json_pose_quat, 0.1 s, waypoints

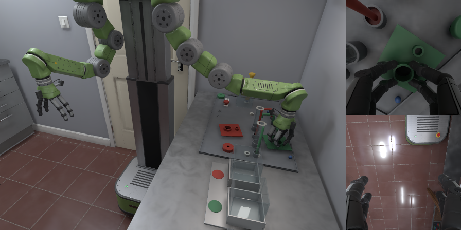R 373 -265 972, 0 0 -100, 0 100 0, 126, tips 18 -74 147, 18 74 147, -18 74 147, -18 -74 147. L 99 746 836, 0 0 -100, -63 77 0, 20, tips 19 18 145, 18 -18 145, -18 -17 145, -18 17 145. Base. Camera 982 514 1454, -81 -27 -52, -31 95 -1
{"right": {"position": [0.373, -0.265, 0.972], "rotation": [0.001, 0.000, -1.000, 0.000], "gripper": 0.126, "thumb": [0.018, -0.074, 0.147], "index": [0.018, 0.074, 0.147], "middle": [-0.018, 0.074, 0.147], "ring": [-0.018, -0.074, 0.147]}, "left": {"position": [0.099, 0.746, 0.836], "rotation": [0.001, -0.337, 0.942, 0.000], "gripper": 0.020, "thumb": [0.019, 0.018, 0.145], "index": [0.018, -0.018, 0.145], "middle": [-0.018, -0.017, 0.145], "ring": [-0.018, 0.017, 0.145]}, "base": [0.000, 0.000, 0.000]}

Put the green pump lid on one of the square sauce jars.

{"right": {"rotation": [0.000, 0.000, -1.000, 0.000]}, "left": {"position": [0.108, 0.749, 0.870], "rotation": [0.000, -0.339, 0.941, -0.001], "gripper": 0.005, "thumb": [0.019, 0.009, 0.142], "index": [0.018, -0.006, 0.141], "middle": [-0.018, -0.006, 0.141], "ring": [-0.018, 0.006, 0.141]}}
